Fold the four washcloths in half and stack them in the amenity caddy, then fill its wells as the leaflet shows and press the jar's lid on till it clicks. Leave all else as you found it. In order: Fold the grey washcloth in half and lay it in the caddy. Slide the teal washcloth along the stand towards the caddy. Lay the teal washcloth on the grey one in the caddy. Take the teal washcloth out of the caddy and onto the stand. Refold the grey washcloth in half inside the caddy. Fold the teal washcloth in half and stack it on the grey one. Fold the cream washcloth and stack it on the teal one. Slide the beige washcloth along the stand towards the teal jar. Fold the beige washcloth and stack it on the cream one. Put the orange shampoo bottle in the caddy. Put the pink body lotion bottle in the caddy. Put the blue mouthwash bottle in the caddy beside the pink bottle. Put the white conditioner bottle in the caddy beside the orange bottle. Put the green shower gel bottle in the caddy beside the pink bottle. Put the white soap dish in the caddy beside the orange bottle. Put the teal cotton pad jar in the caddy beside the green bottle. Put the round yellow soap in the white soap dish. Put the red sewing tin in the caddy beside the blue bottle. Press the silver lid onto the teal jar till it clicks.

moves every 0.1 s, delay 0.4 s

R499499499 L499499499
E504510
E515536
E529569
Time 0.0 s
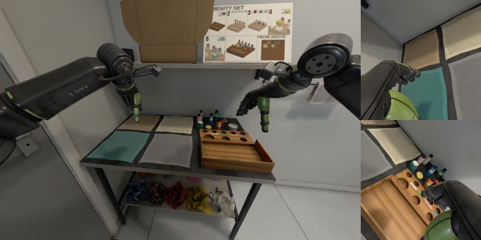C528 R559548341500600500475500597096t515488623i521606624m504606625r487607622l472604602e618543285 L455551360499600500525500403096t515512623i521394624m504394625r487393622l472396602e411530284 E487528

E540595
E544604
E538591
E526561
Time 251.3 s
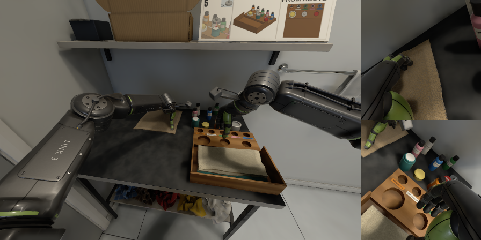C535 R538575340494599491496509600047t515516625i521578626m504578625r488578622l473580609e607542283 L489611400500600502504502400096t515537605i521370607m504370608r487369604l469376584e443542317 E508535

Lt503500500m502502502
hold
hold
R498499501501500500500 L502491498m502502501
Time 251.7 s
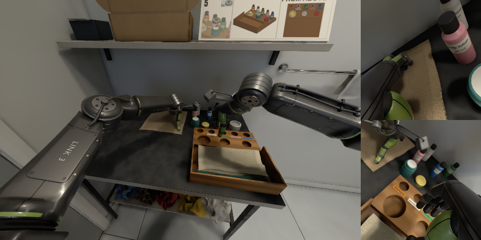C535 R535576342495600494494505600047t515516625i521578626m504578625r488578622l473580609e606543284 L496611399500600502504502400096t516537605i521370607m504370608r487369604l469376584e446543318 E508535

R495499503502499500500 L500481498
R489499506 L494474498500501500500t500499500m500501500
R483500508502499500500e487497510 L485472497500503500500t497500501m498498499
R477501512503499500500e484497512 L472474495500506499500t497500501
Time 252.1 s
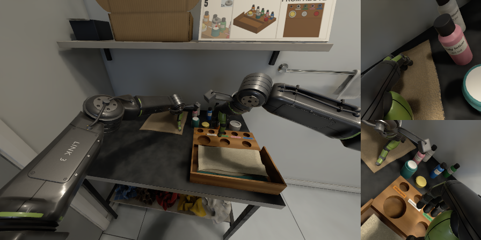C535 R535576343494600495494505600047t515516625i521578626m504578625r488578622l473580609e605543284 L497610398500600502504502400096t517537605i521370607m505371609r487369604l469376584e446542317 E508535

R474502515503499500500 L462479492500509498500
R471504517502499500500 L457485491500510498500
R471506518 L457490491500511498500
R473508519501500500500 L461494491500510498500
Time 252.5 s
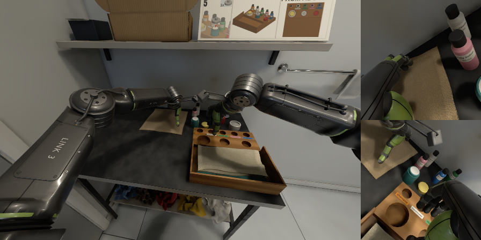C535 R528576347494600498492502600047t515516625i521578626m504578625r488578622l473580609e600542288 L490599397500600502500502400096t516536606i521370607m505370609r487369604l469376584e438536316 E508535

R474509520501500500500 L467498491500509498500
R475511521 L470499491500508499500
R475513522502500500500 L471500490499507499500
R475516523e469507511 L472500489499507499500
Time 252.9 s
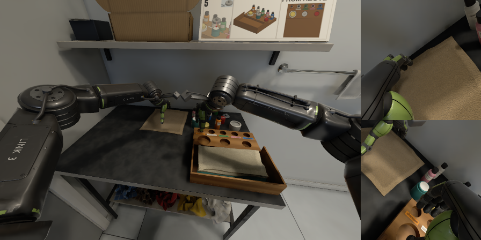C535 R517579355494600499491500600047t515516625i521578626m504578625r488578622l473580609e589543295 L473595394504600501484502401096t515537606i521370607m504370608r487369604l469376584e418535310 E508535

R475517524e467507510 L473500488500507499500
R477517523 L477501489500507499500
R481516521 L482501490499506499500
R487513516 L488501492499504500500
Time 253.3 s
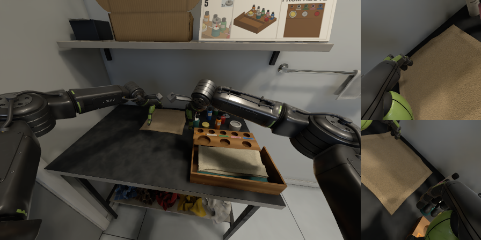C535 R505585365495600500491499600047t515516625i521578626m504578625r488578622l473580609e576546300 L460595390506600500473502404096t515537606i521370607m504370608r487369604l469376584e405537305 E508535

R491508511 L492499494500502500500
R496504505 L496499496500501500500
hold
hold
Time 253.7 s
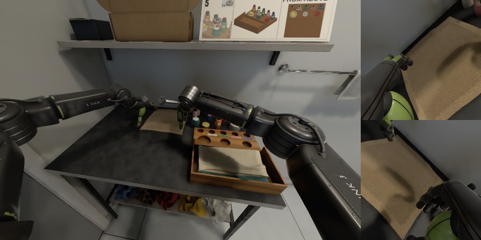C535 R496592374495600500491499600047t515516625i521578626m504578625r488578622l473580609e564550303 L452596386507600499465502406096t515537606i521370607m504370608r487369604l469376584e398540300 E508535

hold
hold
hold
R501498499
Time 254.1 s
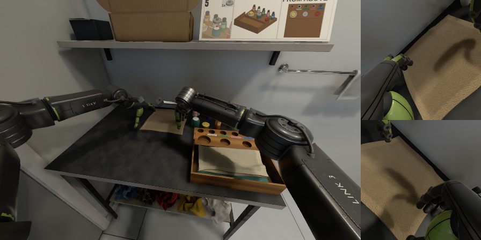C535 R495594376494600501491499600047t515516625i521578626m504578625r488578622l473580609e561550304 L451596385507600499464502407096t515537606i521370607m504370608r487369604l469376584e397540299 E508535

L502499498
hold
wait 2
Lt500499501i500501501
Lt500495505i500506506m500503503r500501501
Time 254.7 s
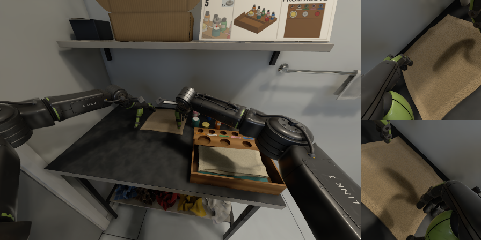C535 R495593376494600501491499600047t515516625i521578626m504578625r488578622l473580609e561550303 L451597385507600499464502407096t515537606i521370607m504370608r487369604l469376584e397540299 E508535

Lt501488510i500511510m500511509r500506506l500502503
Lt501481513i500519514m500514512r500513511l500506507
Lt500482512i500518512m500516512r500516513l502514514
Lt501487507r500517511l502517514
Lt501493503i500507503m500510505
Lt499497501r500508504l501507505
Ll500501501
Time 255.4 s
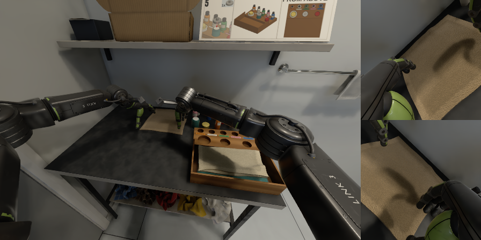C535 R495593376494600501491499600047t515516625i521578626m504578625r488578622l473580609e561550303 L451597385507600499464502407096t516523618i521384619m504381618r487378612l469380589e397540299 E508535

Lt498483502i500512501m500514501r500514501l501510506
R501500499 L500500499r500512500
R500501499 L500501500t500485501i500513500m500512500r500511500l501510505
R500503500 L500501500t500490500i500510500m500511500r500511500l500511503
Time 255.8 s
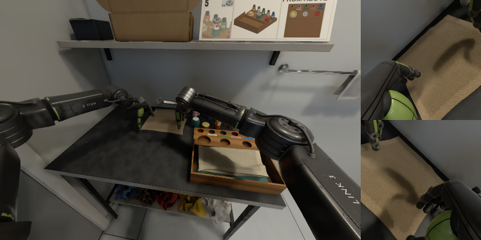C535 R495593376494600501491499600047t515516625i521578626m504578625r488578622l473580609e561550303 L451597385507600499464502407096t516512623i521395624m504393625r488392621l472394601e397540299 E508535

R499503500 L501501499t500490500i500512500m500512500r500512500l500511502
R500503500 L501502499t500490500i500512500m500512500r500511500
R500503500 L501503499t500501500i500499500m499500500
R500503501 L501503500t501493499i500503499m500502499r500506500l500504500
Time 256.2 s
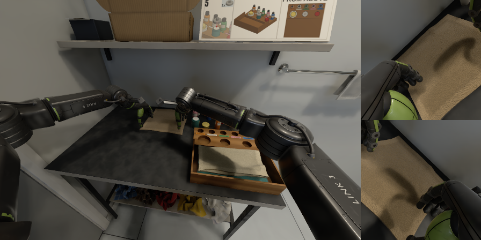C535 R495594376494600501491499600047t515516625i521578626m504578625r488578622l473580609e561551304 L451597385507600499464502407073t515495625i521409625m504406625r488406622l473406607e397541299 E508535

R499503500 L501502500t500498500i500503500m500505500l500504500
R499503500 L501502499i500505500m500505500e502498501
R500503500 L501502499t500499500i500503500m500505500
R500503500 L501502499t500490499i500505500m500501500
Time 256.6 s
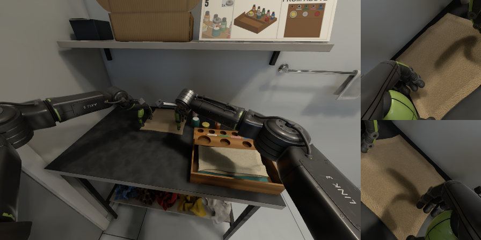C535 R495596377494600501491499600047t515516625i521578626m504578625r488578622l473580609e560552304 L451599385507600499464502407056t515488625i521417626m504416626r488418622l473416609e397541299 E508535

R500503500 L501502499t500500499i500501500
R500503500 L500502500t500501500m500501500
R500503500 L500503500
R500503499 L501503499
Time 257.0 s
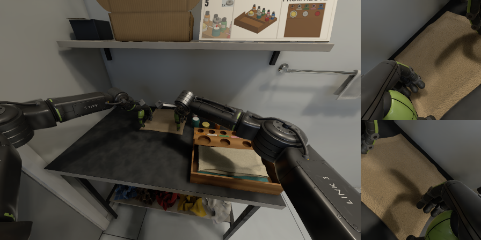C535 R494598377494600501491499600047t515516625i521578626m504578625r488578622l473580609e560553304 L451600385507600499464502407047t515484625i521422625m504421625r488422622l473420609e397541300 E508535

R500504499 L501502499
R501504499 L501502499
R500503500 L501502500
R500503500 L501502500
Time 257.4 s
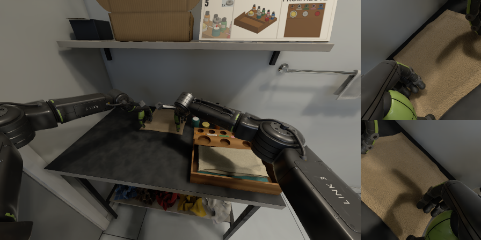C535 R494600378494600501491499600047t515516625i521578626m504578625r488578622l473580609e559554304 L451602386507600499464501407046t515483624i521423625m504423625r488422622l473420609e397542300 E508535

R500503499 L501502499
R501503499 L501503499
R501503500 L500503499
R500503500 L500503499
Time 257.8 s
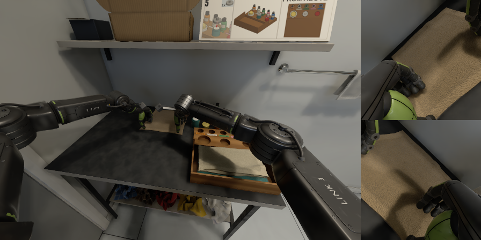C535 R493602378494600501491499600047t515516625i521578626m504578625r488578622l473580609e558555304 L451603386507600499464501407046t515484624i521423625m504423625r488422622l473420609e398542300 E508535

R500503499 L500503499
R500503499 L501502499
R501502499 L501502499
R501502499
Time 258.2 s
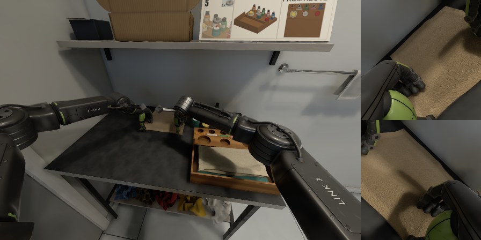C535 R493604378494600501491499600047t515516625i521578626m504578625r488578622l473580609e558556304 L451605386507600499464502407046t515484624i521423625m504423625r488422622l473420609e398543300 E508535

R500503499m500499500 L501502499
Rt500501500
hold
hold
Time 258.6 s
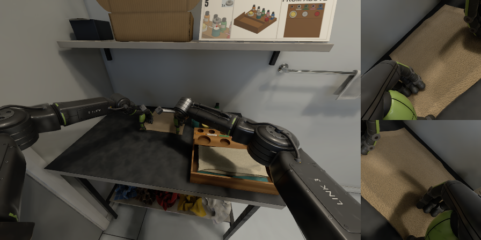C535 R493604378494600501491499600047t515516625i521578626m504578625r488578622l473580609e558557304 L451606386507600499464502407046t515484624i521423625m504423625r488422622l473420609e398543301 E508535

Rt501507499i500497500m500499500r500494500l500494500 Lt500495500i500503500m500501500r500507500l500506500
Rt502519497i500491499m500496500 Lt501483497i500508499m500504499
Rt503530492i499485497m500492498 Lt502472493i500514497m500507498
Rt503530492i499484497m500491498r500497500l500497500 Lt503471492i500514497m500508498r500503500l500503500
Rt501514496i500490498m500491499r500495500l500495500 Lt501487497i500508499m500507500r500504500l500505500
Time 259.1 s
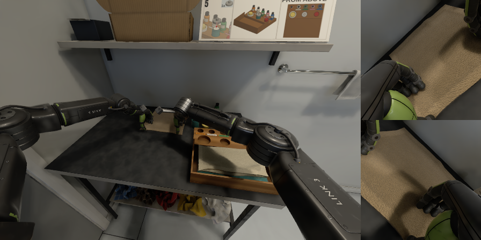C535 R493605379494600501491499600046t515516625i521577626m504578625r488577622l473579609e557557304 L451606386507600499464502407045t515484624i521424625m504423625r488423622l473421609e398543301 E508535

Rt499498502i500498500r500494500l500494500 Lt500502502i500502501r500505500l500506500
Rt498492504i500501501r500493500l500494500 Lt499509504i500499501m500504501r500506500l500506500
Rt498491504l500495500 Lt499508503m500505500r500507500l500505500
Rt499493502i500502501m500496500l500498500 Lt499506502m500504500r500504500l500503500
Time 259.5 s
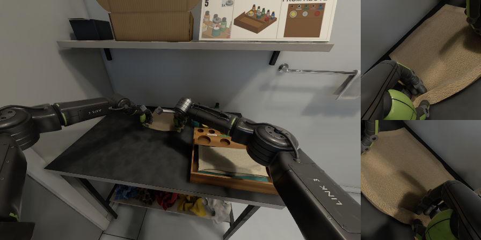C535 R493605379494600501491498600008t518544618i520562623m504572624r488571622l473572609e557557304 L451607386507600499464502407009t517457618i521437623m504429624r488429622l472427609e398543301 E508535

Rt499491502i500504501m500499500r500502500l499502500 Lt499508502i500496501m500502500r500499500l500498500
Rt499488502i501507501m500501500r500506500l499507500 Lt499511502i500493501m500499500r500494499l500493500
Rt500488502i501508501m500502500r500507500l500507500 Lt499511502i500493501m500498500r500493499l500492500
R501501498t500488502i501507501m500501501r500506500l500505500 Lt500507501i500494501r500493500
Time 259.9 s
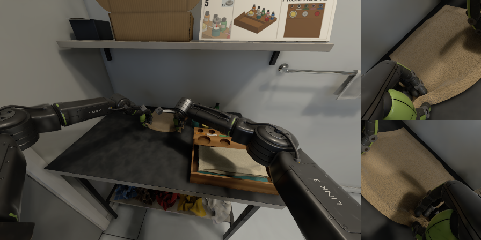C535 R493605379494600501491498600015t516536622i520563624m504570625r488565622l473566609e558557304 L451606386507600500464502407017t516465622i521437624m504430625r488435622l472434609e398543301 E508535

Rt500489501i500506501m500501501 Li500496501
Rt500499500i499500500r500496500l500495500 Lt501495499i500499500r500505500l500505500
Rt500508499i500495499m500499500 Lt501489498i500503499m500502500r500506500
Rt501517497i500491498m500497499 Lt500496500i500501500m500500501
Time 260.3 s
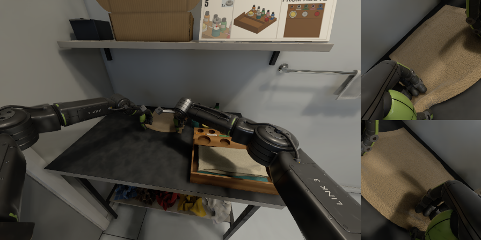C535 R493605379494600501491498600028t515527624i521570625m504571625r488571622l473573609e558557304 L451606386507600500464502407033t515477624i521430625m504428625r488429621l472427609e398543301 E508535

Rt502525493i500487497m500495498 Lt500491498i500505499m500502499
Rt502521493m500494498r500499500 Lt501486496i500509498m500505499r500502500l500501500
R500501498500500500500t501507498i500496500m500495500r500497500l500498500 Lt501486496i500509498l500502500
Rt500504499i500496499m500496500l500497500 Lt502483494i500511498m500507499r500502500
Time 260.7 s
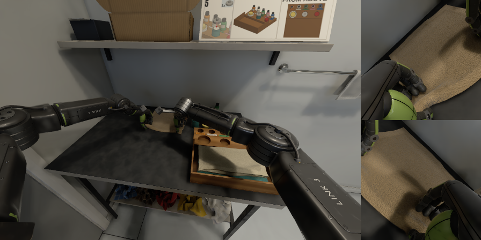C535 R493605379494600501491498600024t515530623i521567624m504571625r488567622l473569609e558557304 L451606386507600500464502407025t516470623i521431625m504429625r488433622l472431609e398544301 E508535

Rt500503500r500497500 Lt501486494i500510497m500508498r500503500l500503500
Rt500501500i500497499r500497500l500497500 Lt501491496i500508498m500507499r500504500
R501501498t500508497i499493498m501494499r500497500 Lt501488495i499511497m500507499r500504500l500503500
Rt501510496i499491498m501493499 Lt501488495r500504500l500503500
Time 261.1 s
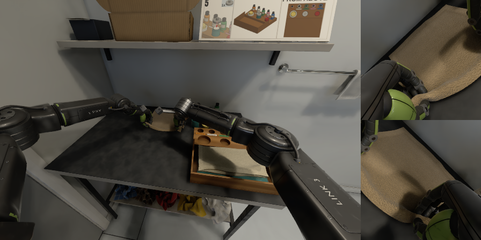C535 R493605379494600501491498600006t517544620i521562624m504568624r488565622l473567609e558557304 L451606386507600500464502407007t517457620i521438623m504431624r488434622l472433609e398543301 E508535

Rt501514493i499489497m500492498l500499500 Lt501486494i499513496m500506499r500504500
Rt502516492i500488496r500498500l500499500 Lt502485493m500506498r500504499l501503500
Rt502517492i500487496m500493498l500498500 Li499514495m501506498r500504499
Rr500498500 Lt502484492i499515495m501506498l500502500
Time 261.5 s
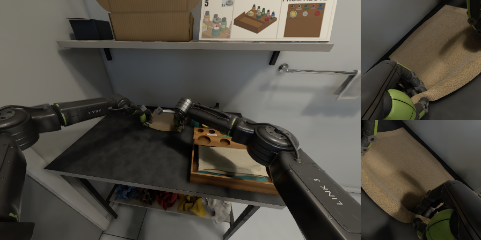C535 R493605379494600502491498600004t516544620i521561624m504566624r488563622l473564609e558557304 L451606386507600500464502407002t517455620i521439624m504437624r487437622l472436609e398543301 E508535

Rm500493498r500498499l500498500 Lr500503500
Rt502517492i499486495m500492498r500497499 Lm500506498l500501500
Lt502483492i500515495
Rl500499500 Ll500501500
Rt502518491i499485495 Lm500507498r500502499
Rm501492497r500499500l500499500 Lt502482492i500516495r500503499l500501500
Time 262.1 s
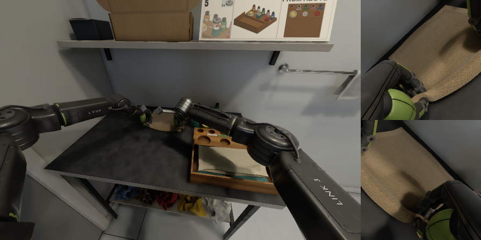C535 R493605379494600502491498600002t517545621i521561625m504564625r488559621l473561609e558557304 L451606386507600500464502407001t517455620i521439625m504438624r487441622l472440609e398543301 E508535

Ll500501500
Rl500499500 Lt502481491i499516494m501508497
Rr500499500 Li499517493r500502500l500502500
Lr500502500
hold
L500501498
R501496497t502519491 L500496497t501480490
R500488495e501491501 L501488494i498517494
R500479490i500484495m500492498 L501479489
R501471484i500483494r500499500l500499500 L502471482m500507497
